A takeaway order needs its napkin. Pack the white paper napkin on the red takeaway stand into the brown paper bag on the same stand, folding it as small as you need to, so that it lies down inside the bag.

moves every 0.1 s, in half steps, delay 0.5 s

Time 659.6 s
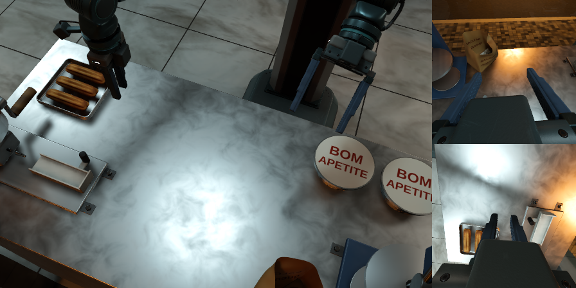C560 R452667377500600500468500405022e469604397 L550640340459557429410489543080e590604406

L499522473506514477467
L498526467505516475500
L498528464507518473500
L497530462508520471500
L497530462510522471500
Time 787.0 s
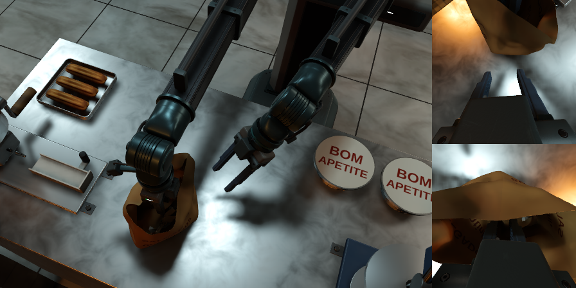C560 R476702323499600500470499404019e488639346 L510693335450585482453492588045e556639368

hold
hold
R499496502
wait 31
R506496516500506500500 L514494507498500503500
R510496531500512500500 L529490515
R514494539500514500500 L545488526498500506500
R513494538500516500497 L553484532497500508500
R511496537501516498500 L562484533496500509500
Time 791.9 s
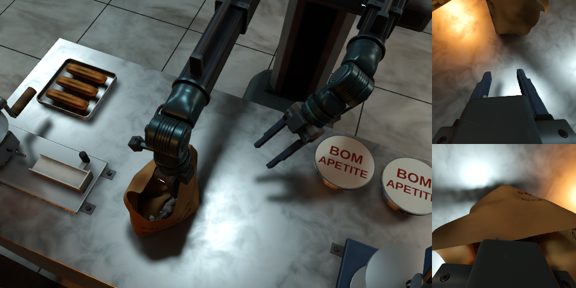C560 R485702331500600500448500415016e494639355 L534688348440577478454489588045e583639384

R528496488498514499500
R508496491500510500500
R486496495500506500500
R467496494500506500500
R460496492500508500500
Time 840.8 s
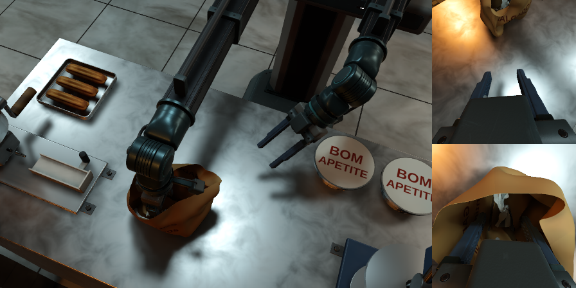C560 R476705322500600500529500596060e487642345 L535690349440577478454490588045e585642385

R502496501500500500497
hold
R502496501500500500497
hold
R499496502499500502497
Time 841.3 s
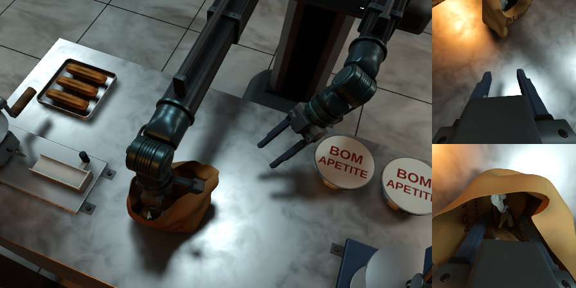C560 R476705322500600500529500596053e487642345 L535690349440577478454490588045e585642385

hold
R502496501500500500497
hold
R502496501500500500497
R501496503
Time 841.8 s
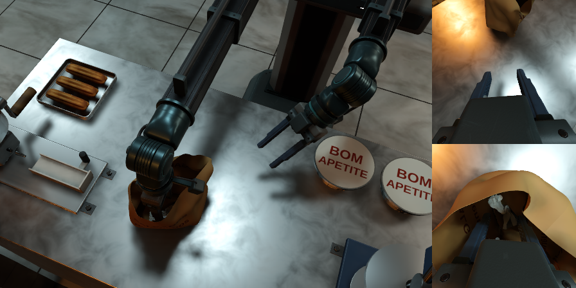C560 R476705322500600500529500596045e487642345 L535690349440577478454490588045e585642385

R501496503500500500497
hold
R502496501500500500497
hold
R502496501500500500497
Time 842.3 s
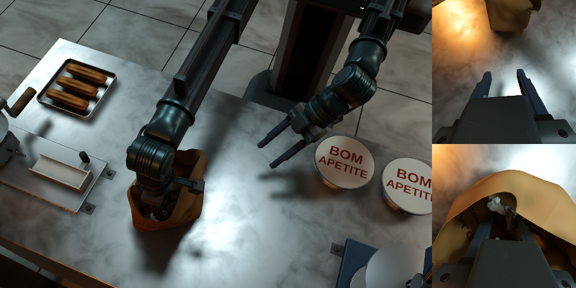C560 R476705322500600500529500596039e487642345 L535690349440577478454490588045e585642385

hold
R499496502500500500497
hold
R501496503500500500497
hold
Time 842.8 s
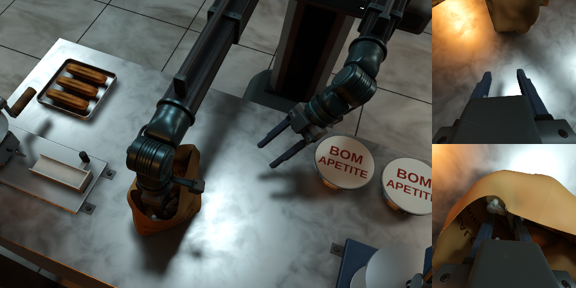C560 R476705322500600500529500596030e487642345 L535690349440577478454490588045e585642385

R502496501500500500497
hold
R502496501499500502497
hold
R501496503500500500497
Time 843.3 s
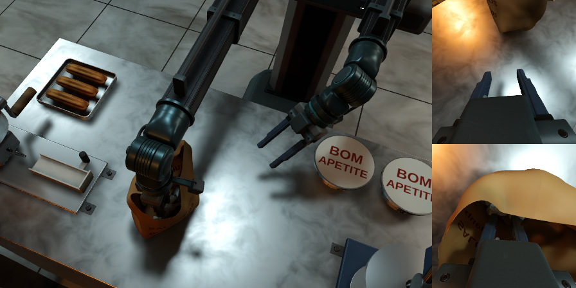C560 R476705322500600500529500596024e487642345 L535690349440577478454490588045e585642385

hold
hold
R502496501
hold
hold
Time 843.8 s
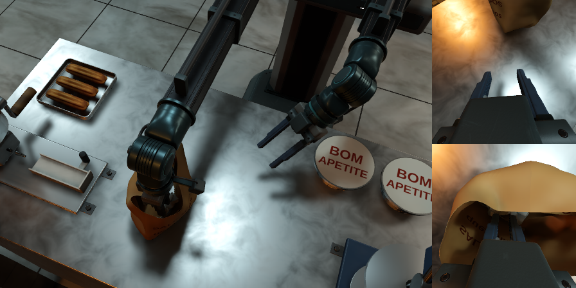C560 R476705322499600500529500596015e488642345 L535690349440577478454490588045e585642385

hold
hold
hold
hold
hold
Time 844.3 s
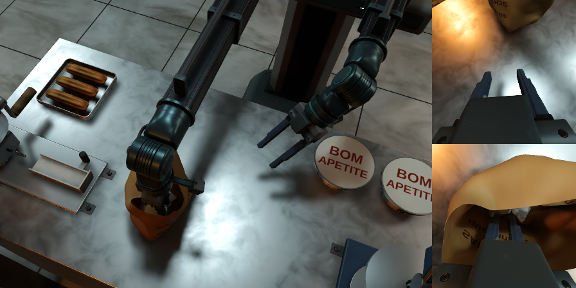C560 R476705322500600500529500596015e487642345 L535690349440577478454490588045e585642385

hold
hold
hold
hold
hold
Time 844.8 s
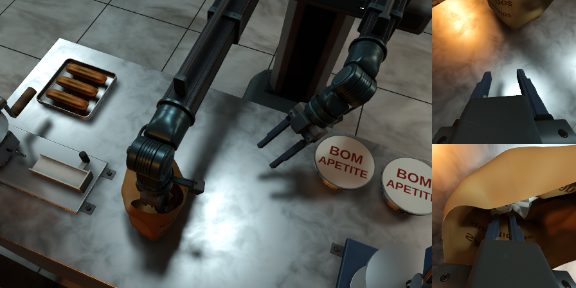C560 R476705322500600500529500596015e487642345 L535690349440577478454490588045e585642385

hold
hold
hold
hold
hold
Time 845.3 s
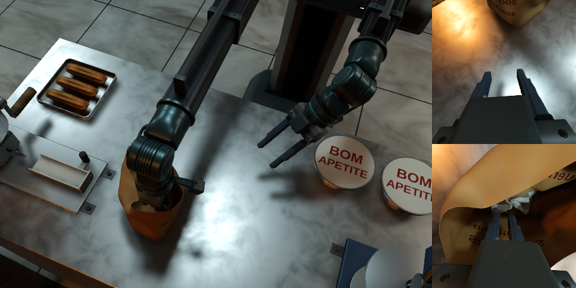C560 R476705322500600500529500596015e487642345 L535690349440577478454490588045e585642385

hold
hold
hold
hold
hold
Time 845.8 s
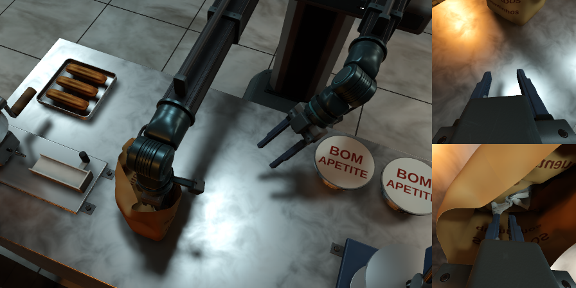C560 R476705322500600500529500596015e487642345 L535690349440577478454490588045e585642385

hold
hold
hold
hold
hold
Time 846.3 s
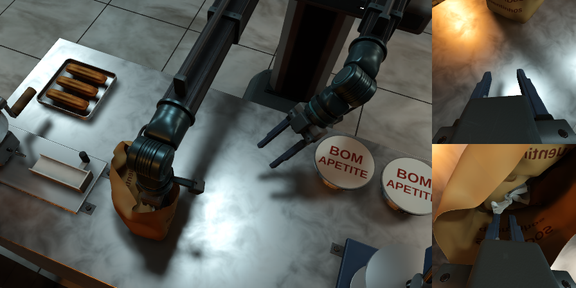C560 R476705322500600500529500596015e487642345 L535690349440577478454490588045e585642385

hold
hold
hold
hold
hold
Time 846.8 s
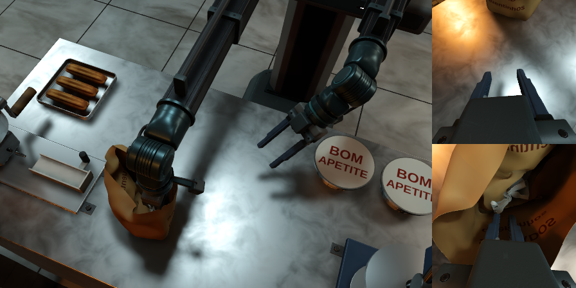C560 R476705322500600500529500596015e487642345 L535690349440577478454490588045e585642385

hold
hold
hold
hold
hold
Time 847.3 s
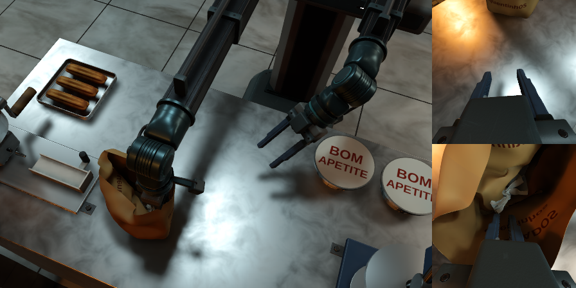C560 R476705322500600500529500596015e487642345 L535690349440577478454490588045e585642385

hold
hold
hold
hold
hold
hold
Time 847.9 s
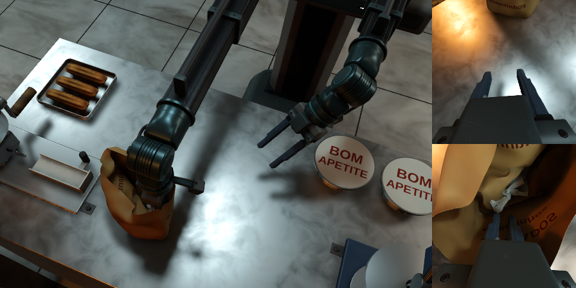C560 R476705322500600500529500596015e487642345 L535690349440577478454490588045e585642385

hold
hold
hold
hold
hold
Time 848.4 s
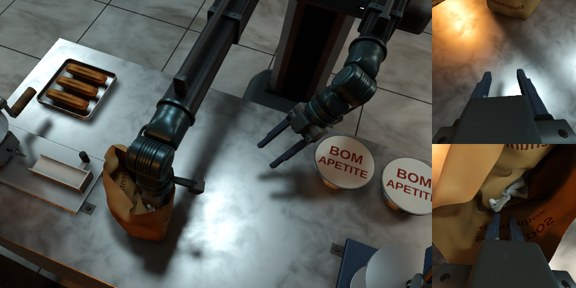C560 R476705322500600500529500596015e487642345 L535690349440577478454490588045e585642385

hold
R502496501500500500540
R504496501500500500540
R509496501500500500540
R511496502500500500540
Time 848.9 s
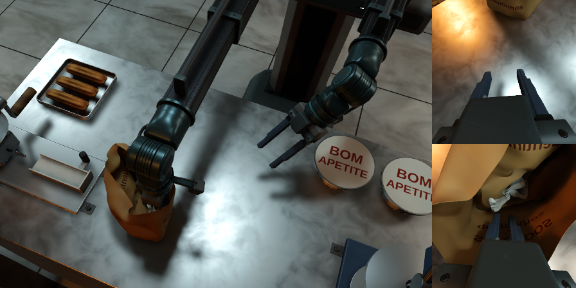C560 R476705322500600500529500596015e487642345 L535690349440577478454490588045e585642385

R511496502500500500540
R511496502500500500530
R509496501
R509496501
R509496501
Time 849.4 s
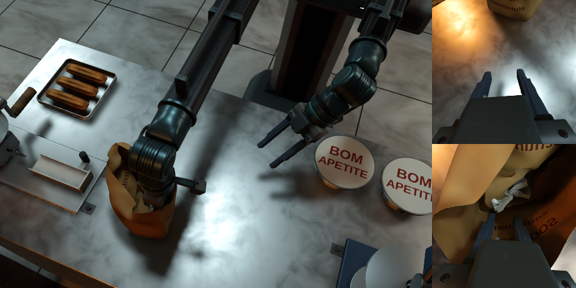C560 R477705322500600501529500596039e488642345 L535690349440577478454490588045e585642385

hold
R503496502
hold
hold
hold
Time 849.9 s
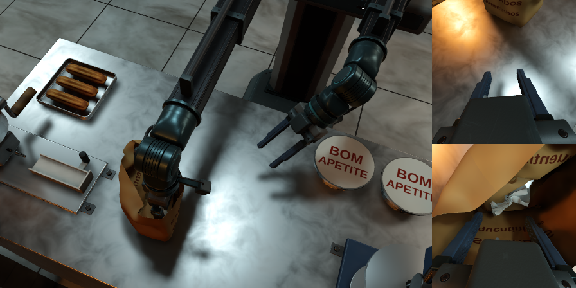C560 R480705322500600501529499596076e490642345 L535690349440577478454490588045e585642385

hold
hold
hold
R500496500
hold
hold
R501496503
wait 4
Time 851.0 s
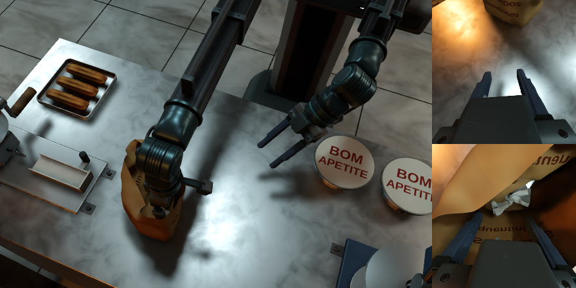C560 R480705322500600501529499596076e491642345 L535690349440577478454490588045e585642385

hold
hold
hold
hold
R502496501500500500497
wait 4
R501496503500500500497
hold
R501496503498500499497
hold
R500496500500500500497
hold
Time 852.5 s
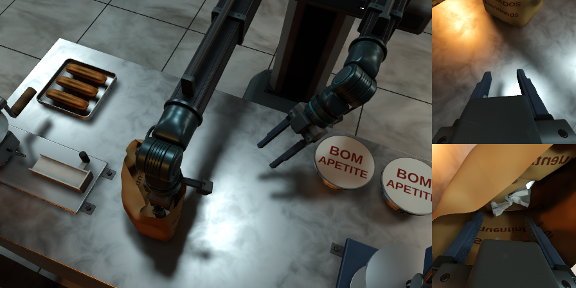C560 R480705322500600501529499596070e491642345 L535690349440577478454490588045e585642385

R502496501500500500497
hold
R501496503499500502497
hold
R502496501500500500497
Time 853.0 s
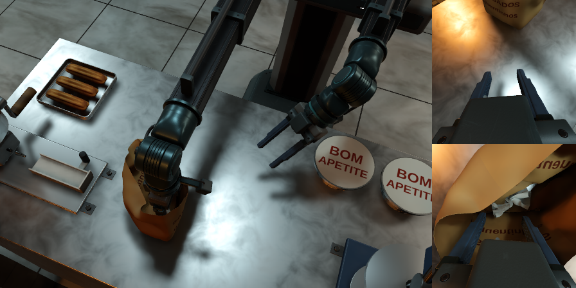C560 R480705322500600500529500596064e491642345 L535690349440577478454490588045e585642385

hold
R501496503500500500497
R501496503
R501496503500500500497
R500496500
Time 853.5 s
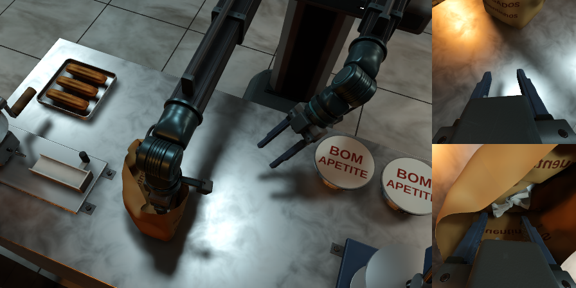C560 R480705322499600500529500596055e491642346 L535690349440577478454490588045e585642385

R500496500500500500497
hold
R501496503500500500497
hold
R502496501500500500497
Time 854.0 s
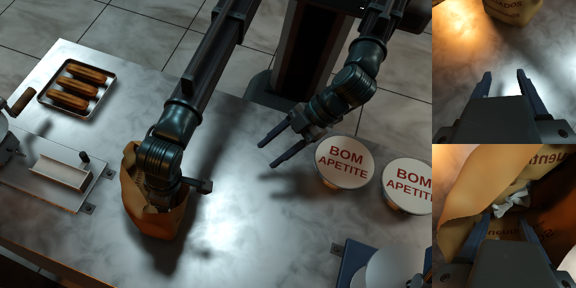C560 R480705322500600500529500596049e491642345 L535690349440577478454490588045e585642385

R502496501
R502496501500500500497
hold
R501496503500500500497
hold
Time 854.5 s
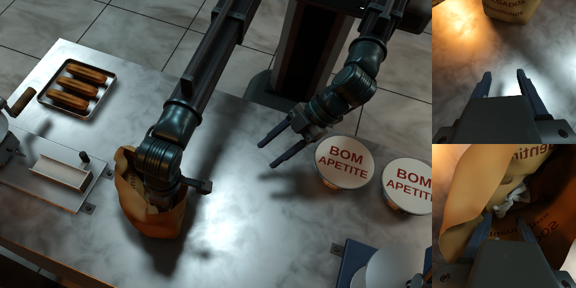C560 R480705322500600501529500596040e491642345 L535690349440577478454490588045e585642385

R501496503500500500497
hold
R502496501499500502497
hold
R502496501500500500497
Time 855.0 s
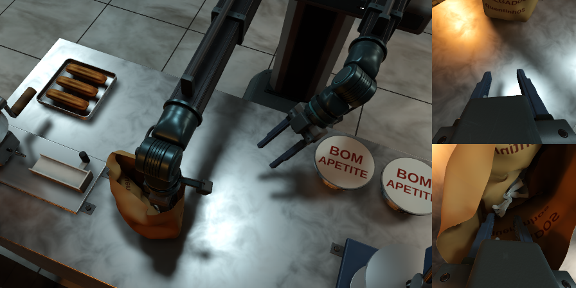C560 R480705322500600501529499596034e491642345 L535690349440577478454490588045e585642385

hold
R499496502500500500497
hold
R501496503500500500497
R502496501
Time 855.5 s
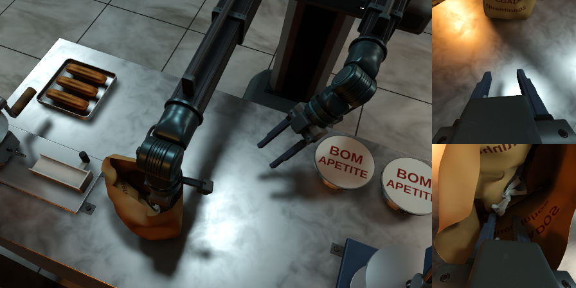C560 R480705322499600500529500596025e491642345 L535690349440577478454490588045e585642385

R502496501498500499497
hold
R501496503500500500496
hold
hold
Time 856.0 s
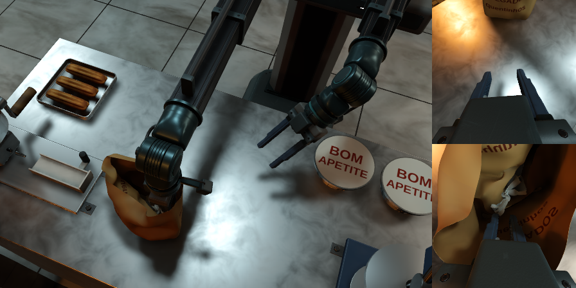C560 R480705322500600501529499596019e491642345 L535690349440577478454490588045e585642385

R499496502
R493496507
R485496511
R477496516
R476496517
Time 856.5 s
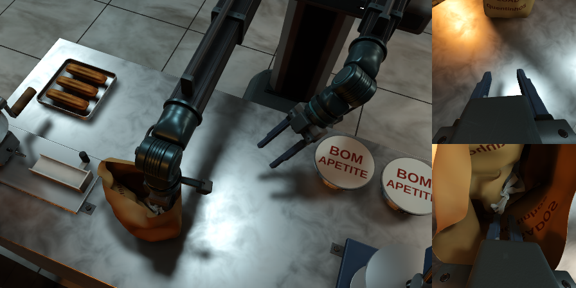C560 R480705322500600500529500596012e491642345 L535690349440577478454490588045e585642385

R480496515
R485496511500494500500
R491496506500472500500
R498496503500446500500
R501496503500418500500
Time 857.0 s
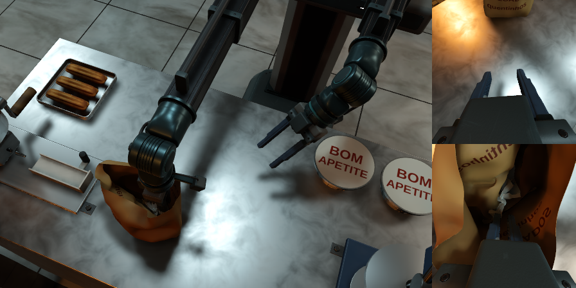C560 R476705324500600500529500596012e488642347 L535690349440577478454490588045e585642385

R501496503500400500500
R502496501500392500500
R502496501500390500500
R502496501500388500500
R499496502500388500500
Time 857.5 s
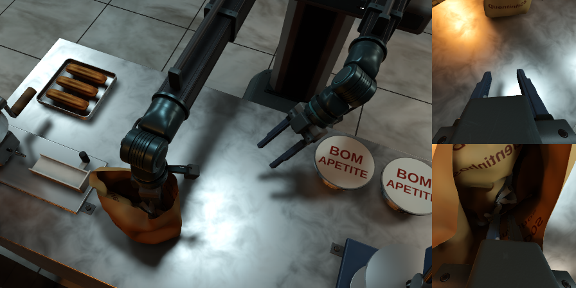C560 R474705326500600500502500600012e485642349 L535690349440577478454490588045e585642385

R499496502500390500500
R502496501500390500500
R502496501500390500500
R502496501500390500500
R501496503501390498500
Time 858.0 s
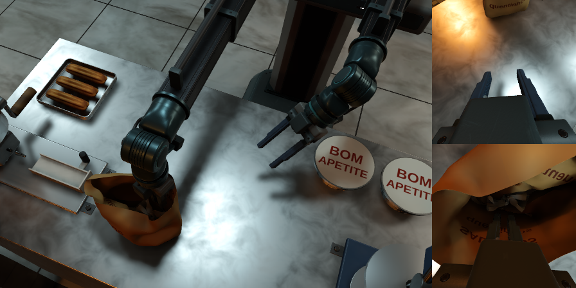C560 R474705326500600500418500557012e485642349 L535690349440577478454490588045e585642385

R501496503501390498540
R502496501500396500540
R502496501500408500540
R502496501500426500540
R501496503500448500540
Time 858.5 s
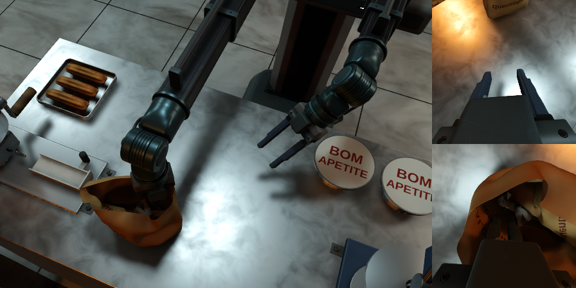C560 R474705326500600500408500461012e485642349 L535690349440577478454490588045e585642385

R501496503500474500537
hold
hold
hold
hold
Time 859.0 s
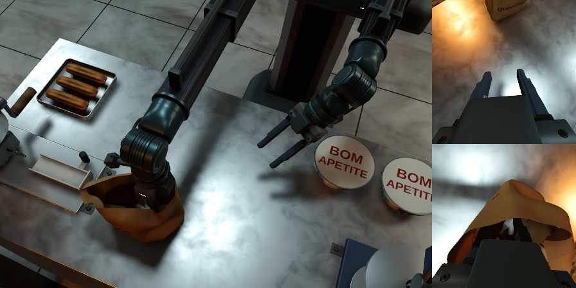C560 R474705326500600501465501406040e485642349 L535690349440577478454490588045e585642385

hold
hold
hold
hold
hold
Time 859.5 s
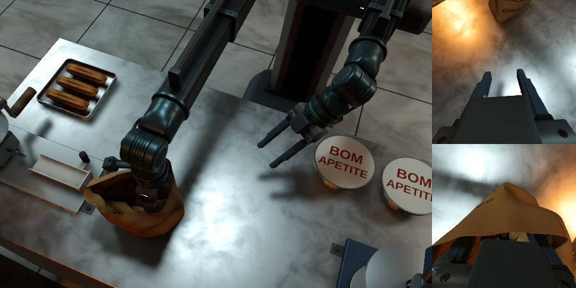C560 R474705326500600501471501404070e485642349 L535690349440577478454490588045e585642385

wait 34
R502496501499500502506
hold
hold
hold
hold
hold
R499496502500506500500
R499496502500518500500
R502496501500532500500
R502496501500546500500
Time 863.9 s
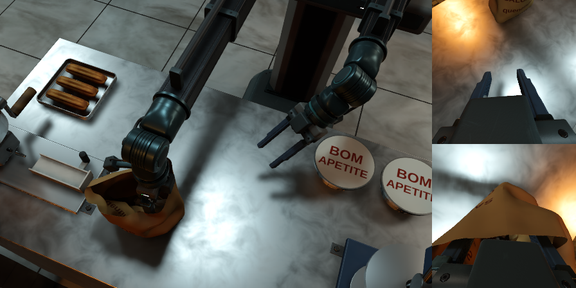C560 R474705326499600500471500404076e485642349 L535690349440577478454490588045e585642385

R502496501500556500500
R501496503500566500500
R501496503500570500500
R502496501500572500500
R502496501499572502500
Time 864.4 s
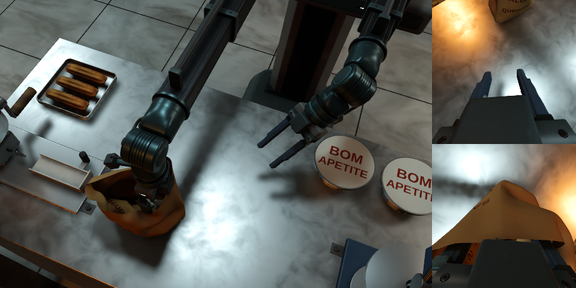C560 R473705326499600500459500409076e485642349 L535690349440577478454490588045e585642385

R502496501499572502500
R501496503500570500500
R499496502500570500500
R500496500500572500500
R502496501499572502500
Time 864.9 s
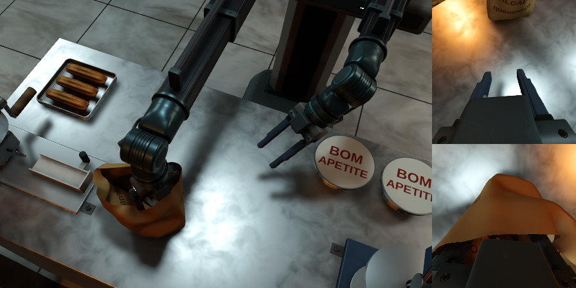C560 R474705326500600501415500447076e485642349 L535690349440577478454490588045e585642385

R502496501499572502500
R501496503500572500500
R501496503498572499500
R501496503500572500500
R502496501500568500500
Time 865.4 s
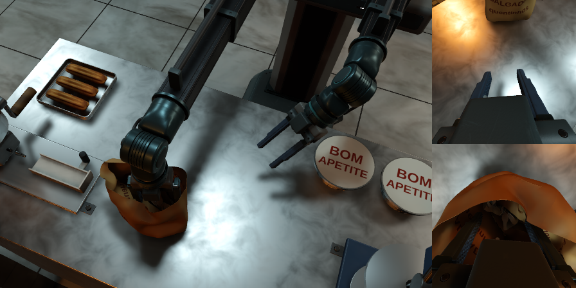C560 R473705326500600501400500509076e485642349 L535690349440577478454490588045e585642385

R502496501500562500500
R502496501499552502500
R502496501499538502500
R502496501500522500500
hold
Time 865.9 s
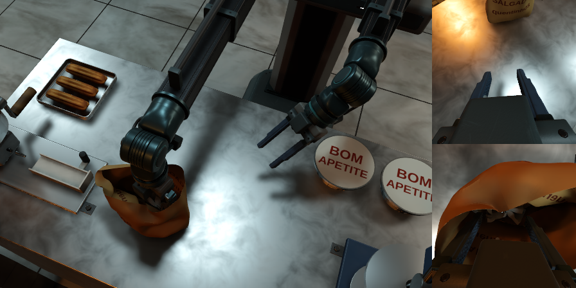C560 R473705326500600500427500568076e485642349 L535690349440577478454490588045e585642385

hold
hold
hold
hold
hold
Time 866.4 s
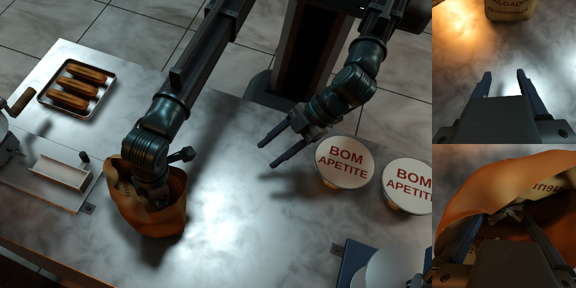C560 R474705326500600500460499592076e485642349 L535690349440577478454490588045e585642385

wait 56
R502496504500500500497
R504496505
R506496509
R506496509497500501500
R508496510
R508496510500500500497
R506496509500500500500
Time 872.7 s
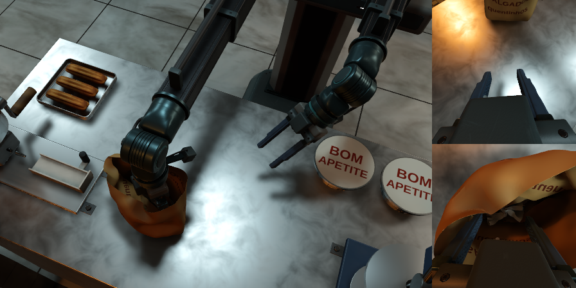C560 R474705326500600501460499592076e485642349 L535690349440577478454490588045e585642385

R503496507500500500497
hold
R501496503500500500497
hold
R502496501500500500497
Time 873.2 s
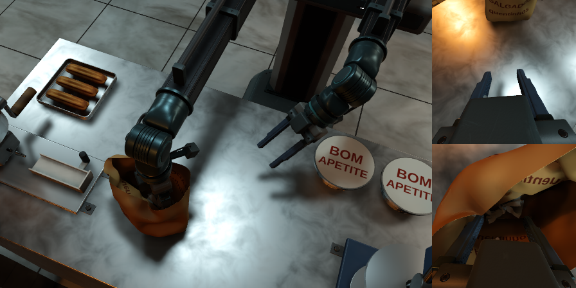C560 R475705328500600500460500592070e487642351 L535690349440577478454490588045e585642385

hold
R502496501500500500497
hold
R501496503500500500497
hold
